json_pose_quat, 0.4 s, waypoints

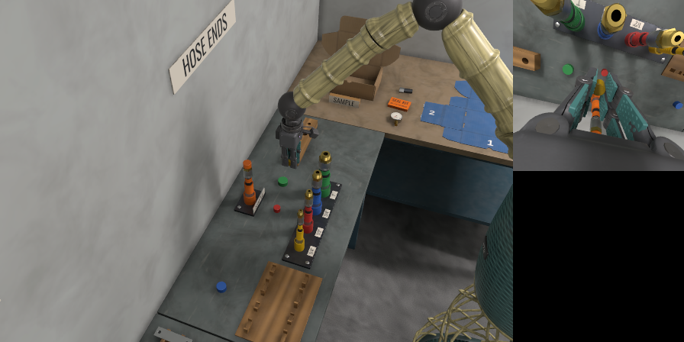R 774 -293 241, 0 0 -100, 14 99 0, 15. Base. Camera 555 838 1388, 20 -66 -72, -97 -25 -4
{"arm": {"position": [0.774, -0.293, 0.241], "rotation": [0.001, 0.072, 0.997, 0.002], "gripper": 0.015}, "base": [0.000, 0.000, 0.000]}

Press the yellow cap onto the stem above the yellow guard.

{"arm": {"position": [0.727, -0.158, 0.268], "rotation": [-0.002, 0.072, 0.997, 0.004], "gripper": 0.000}}
